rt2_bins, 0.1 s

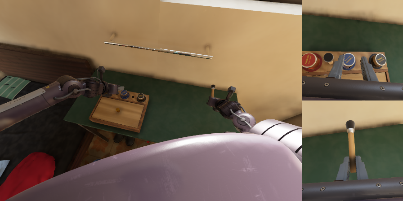R 373 -486 112, 63 -33 -70, -51 -86 -5, 13. L 572 49 169, 46 -48 -75, -58 -80 15, 36. Base. Camera 118 -19 724, 49 -14 -86, -27 -96 0

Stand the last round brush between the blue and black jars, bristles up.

0 136 144 131 126 117 137 255 127 113 139 123 138 121 172 128 128 128
